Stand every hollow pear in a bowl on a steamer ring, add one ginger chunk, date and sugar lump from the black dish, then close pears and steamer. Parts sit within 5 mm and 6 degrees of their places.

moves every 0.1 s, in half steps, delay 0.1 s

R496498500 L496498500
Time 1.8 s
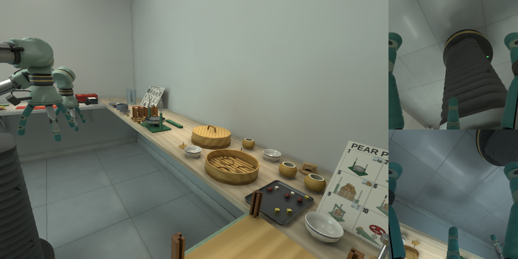C517 R382548404500600500429500570142t500418647i571541647m429541647e355495339 L346569486500600500572500430142t500582647i571459647m429459647e285512521

R496494500 L496494500
R496484500e504488504 L498484500e504490498
R496470500e502472504 L498470500e504474498
R496454500e502456504 L498454500e504458498
R496440498e500444504 L496440500e502446496
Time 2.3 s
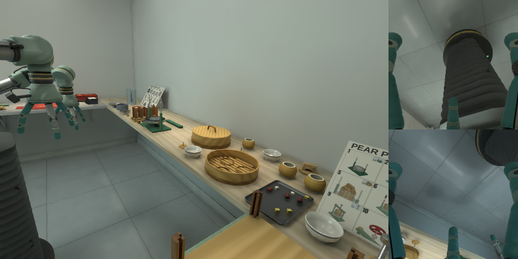C517 R382545404500600500429500570142t500418647i571541647m429541647e355492339 L346566486500600500572500430142t500582647i571459647m429459647e284509520

R496430498e498438506 L496430500e502440496
R498430500e500438506 L496432500e502440496
R498436500e502440506 L496436498e502442496
R498440500e504442504 L496442498e504444498
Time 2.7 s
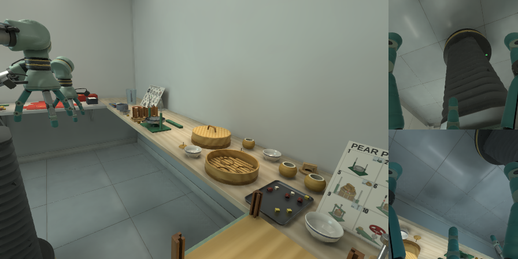C517 R382535404500600500429500570142t500418647i571541647m429541647e354483339 L346555486500600500572500430142t500582647i571459647m429459647e284499520

R498440500e504442504 L498442498e504444498
R496440500e504442504 L496442500e504444498
R496440500e504444504 L496442500e504446498
R496442500e504444504 L496442500e502446500
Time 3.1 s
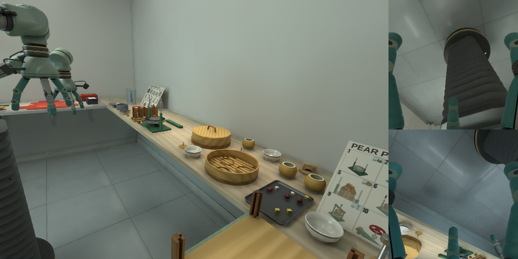C517 R382526404500600500429500570142t500418647i571541647m429541647e354474339 L346547486500600500572500430142t500582647i571459647m429459647e284490520

R496440500e504442504 L496440500e504446498
R498440500e504442504 L496440500e504444498
R496440498e504442504 L496440500e504444498
R496440498e504442504 L496440500e504444498
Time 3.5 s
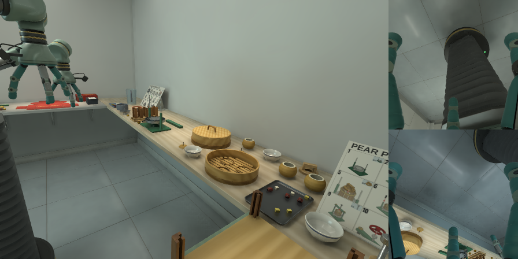C517 R382517404500600500429500570142t500418647i571541647m429541647e354465339 L346538486500600500572500430142t500582647i571459647m429459647e284481520

R496444498e506444502 L496444500e504448500
R496454500e510452502 L496454500e506454502
R496470500e510468502 L496470500
hold
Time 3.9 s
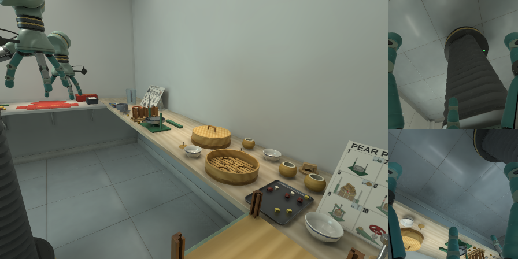C517 R382509403500600500429500570142t500418647i571541647m429541647e355457339 L346530486500600500572500430142t500582647i571459647m429459647e284473520

L498494500
hold
hold
R496494500
hold
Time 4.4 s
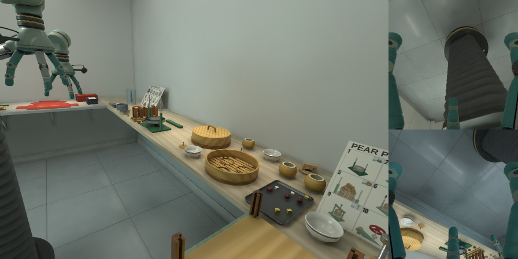C517 R382509403500600500429500570142t500418647i571541647m429541647e355456339 L346530486500600500572500430142t500582647i571459647m429459647e285473521

hold
R498496498
R500500494500502500500
R501504488502504500500
R505512480504508502500
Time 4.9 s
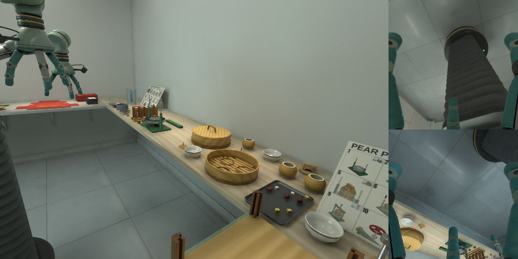C517 R383510403500600501429499571142t500418647i571541647m429541647e355457338 L346530486500600500572500430142t500582647i571459647m429459647e285473520

R509520470506512502500
R512530463508516504500
R514538459510518506500
R514550457510520508500
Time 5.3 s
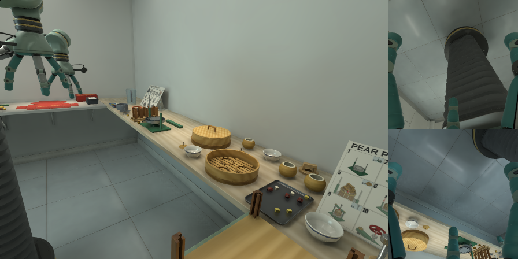C517 R385515397498600505436494576142t500418647i571541647m429541647e355464332 L346530486500600500572500430142t500582647i571459647m429459647e285473520

R514560459512520509500
R511572466513518511500
R509582476513516513500
R503592488511514516500e527604473
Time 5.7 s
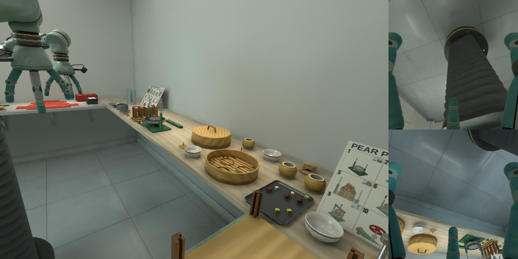C517 R387525392493599512443486581142t500418647i571541647m429541647e357477324 L346530486500600500572500430142t500582647i571459647m429459647e284473521

R500600504511510518500e535614482
R495604522511506518500e546622500
R490602540509502516500e553622516
R485600559507496514500e557616530
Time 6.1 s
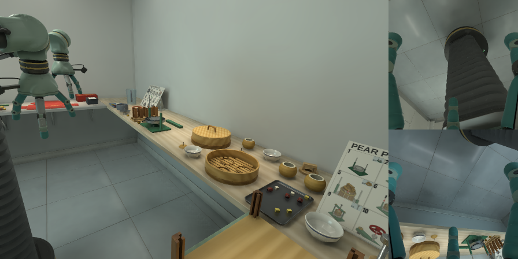C517 R387541394484597519449476582142t500418647i571541647m429541647e362494323 L346530486500600500572500430142t500582647i571459647m429459647e284473521

R479592575505492512500e564610549
R476584589502486508500e567602565
R470574599500482506500e569588579 Le506500496
R468562603498480500500e568574589
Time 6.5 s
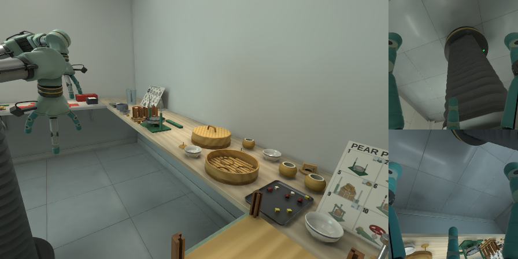C517 R384555407477595519446471579142t500418647i571541647m429541647e372510331 L346530486500600500572500430142t500582647i571459647m429459647e284473521

R465552608496476496500e569552603
R465540610494474492500e567536611
R466528602491474488500e561512615
R470518593491474484500e553496612
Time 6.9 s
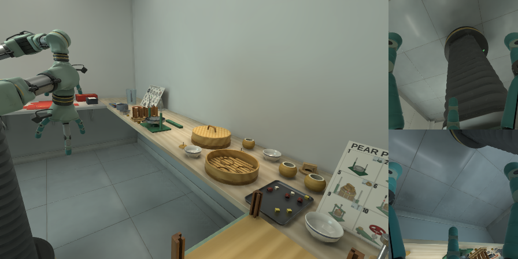C517 R380563423477596514435475572142t500418647i571541647m429541647e382517347 L346530486500600500572500430142t500582647i571459647m429459647e284473520

R472512583491476480500e545486604
R475504573491478478500e536482601
R479500563491480478500e530474593
R484496553491482478500e526468581
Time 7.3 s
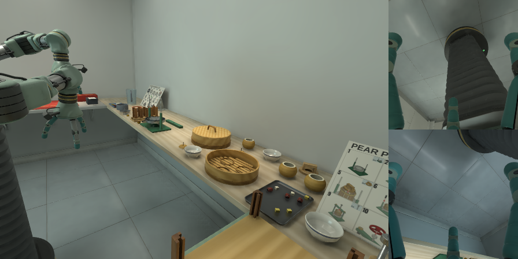C517 R376565437488599505424487563142t500418647i571541647m429541647e389515362 L346529486500600500572500430142t500582647i571459647m429459647e284472520

R488496543491484480500e517468571
R491494534493486482500e512470558
R493492526495490484500e508470548
R495492520495492488500
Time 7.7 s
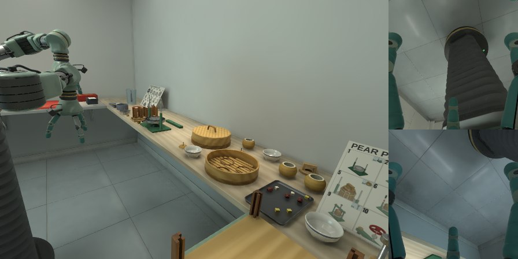C517 R375565442496600501419496558142t500418647i571541647m429541647e391510372 L346530487500600500572500430142t500582647i571459647m429459647e284473520

hold
R496494506498498496500
hold
R498498500500500498500
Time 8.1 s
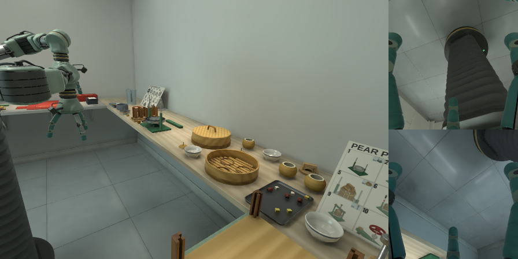C517 R375564443499600500418500557142t500418647i571541647m429541647e392508375 L346530486500600500572500430142t500582647i571459647m429459647e285473520

R498498500
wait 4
R494496500
R494494500
hold
R494494500
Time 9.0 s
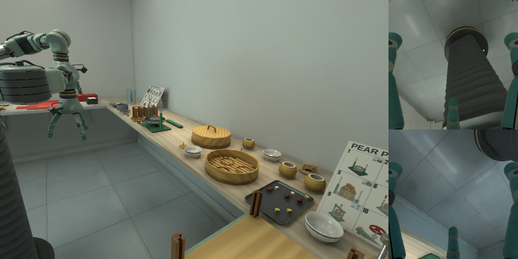C517 R375564443500600500418500557142t500418647i571541647m429541647e392508375 L346530486500600500572500430142t500582647i571459647m429459647e284473520

hold
hold
hold
L486498507
L473496515
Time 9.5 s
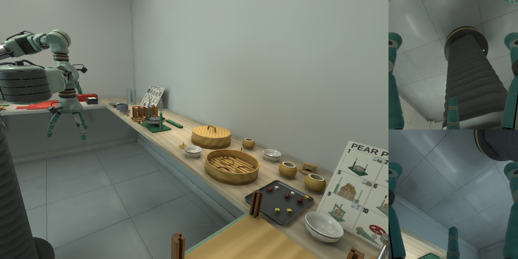C517 R375564443500600500418500557142t500418647i571541647m429541647e392508375 L346530487500600500572500430142t500582647i571459647m429459647e284473521

L445494532
L420492549
L397494565
L383494575
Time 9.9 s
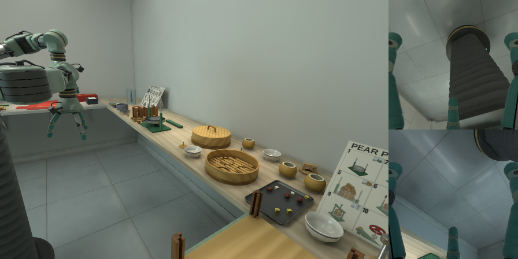C517 R375564443500600500418500557142t500418647i571541647m429541647e392508375 L334529494500600500572500430142t500582647i571459647m429459647e275472528

L377496579
L375496579
L375496579
L373496580
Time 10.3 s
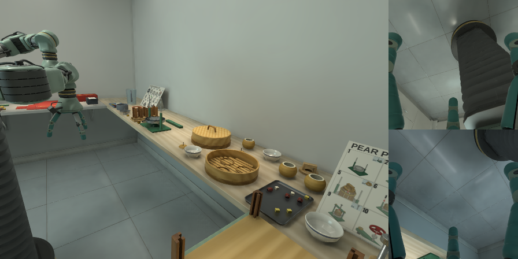C517 R375564443500600500418500557142t500418647i571541647m429541647e392508375 L318529506500600500572500430142t500582647i571459647m429459647e256472540

L373498580
L373498580
L373498580
L373498580
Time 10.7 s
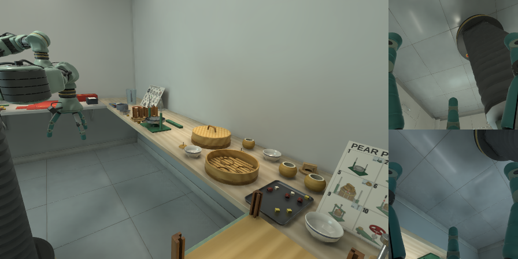C517 R375564443500600500418500557142t500418647i571541647m429541647e392508375 L299529518500600500572500430142t500582647i571459647m429459647e234474547

L375498579
L375498579
L381498575
L391498569
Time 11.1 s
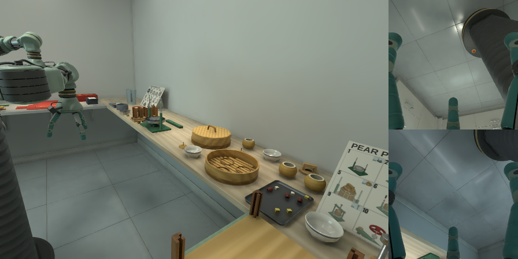C517 R375564443500600500418500557142t500418647i571541647m429541647e392508375 L277529532500600500572499430142t500582647i571459647m429459647e211477548

L414498554
L440498537
R500498498 L465498520
L482498509
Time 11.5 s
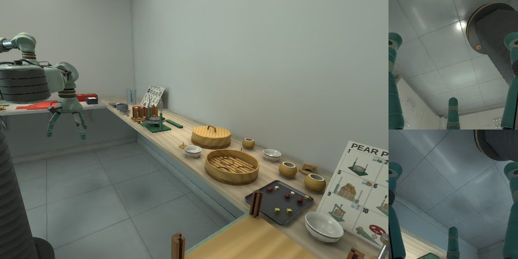C517 R375564443500600500418500557142t500418647i571541647m429541647e392508375 L268529538500600500572499430142t500582647i571459647m429459647e199481547

hold
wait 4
L498496498
L498494496
hold
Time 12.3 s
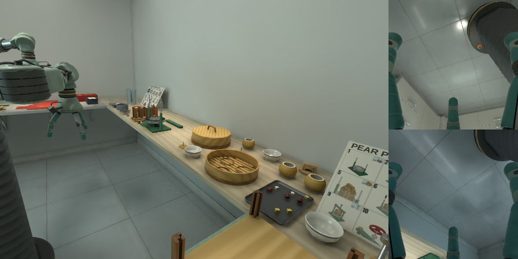C517 R375564443500600500418500557142t500418647i571541647m429541647e392508375 L267529539500600500572500430142t500582647i571459647m429459647e198481547

hold
hold
hold
B501499501
B503495503
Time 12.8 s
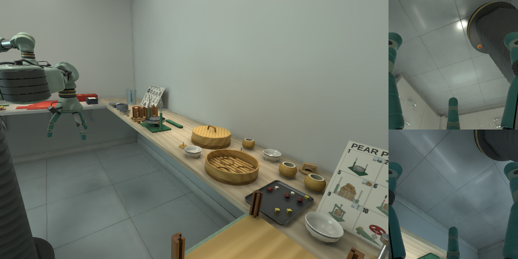C517 R375564443500600500418500557142t500418647i571541647m429541647e392508375 L267528539500600500572500430142t500582647i571459647m429459647e198480546

B505488506
B508482510
B512476514
B515470517
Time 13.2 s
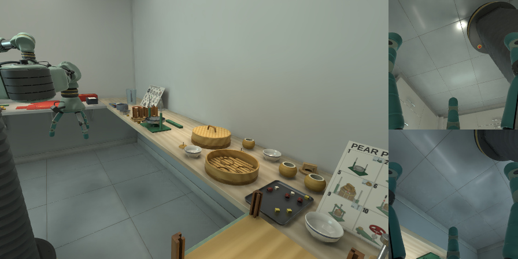C517 R381563444500600500416500554142t500418647i571541647m429541647e400508376 L270528537500600500574500432142t500582647i571459647m429459647e202480543

B518464520
B521459523
B523454526
B525450529
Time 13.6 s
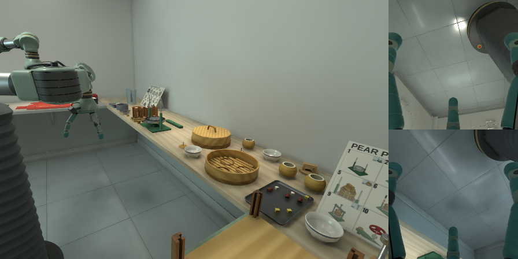C517 R394564447500600500413500550142t500418647i571541647m429541647e420508381 L279528533500600500577500436142t500582647i571459647m429459647e212480534

B528446531
B530442533
B531439535
B533437536
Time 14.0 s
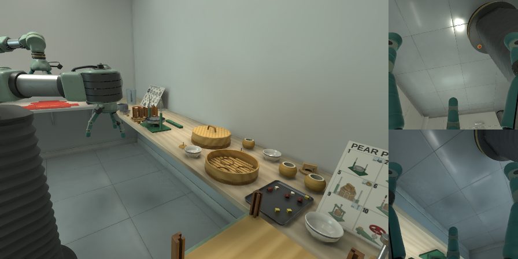C517 R416564452500600500409500542142t500418647i571541647m429541647e448508389 L293528527500600500583500444142t500582647i571459647m429459647e227480521

B534435537
B535433538
B535432539
B535432539
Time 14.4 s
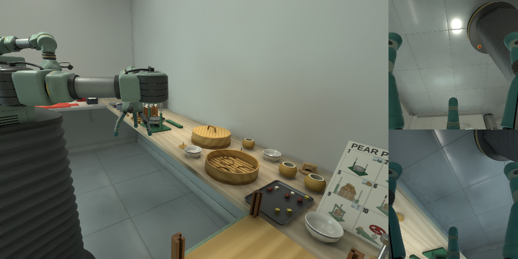C517 R441564461500600500405500532142t500418647i571541647m429541647e480508402 L311528522500600500588500453142t500582647i571459647m429459647e245480509

B535433539
B535434538
B534435537
B533436536
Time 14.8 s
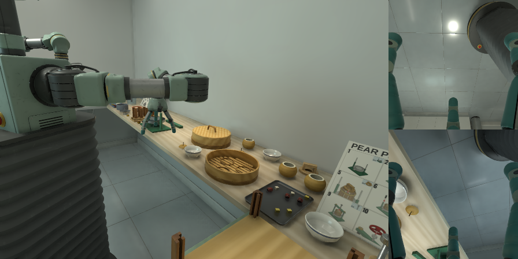C517 R469564475500600500402500519142t500418647i571541647m429541647e511508419 L332528519500600500593500464142t500582647i571459647m429459647e265480499

B532439535
B530442533
B527446531
B525450529
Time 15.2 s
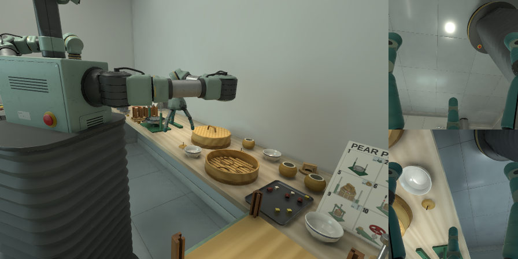C517 R487564486500600500401500511142t500418647i571541647m429541647e536508436 L347528519500600500596500473142t500582647i571459647m429459647e284480492

B523455526
B521459523
B518464520
B515470517
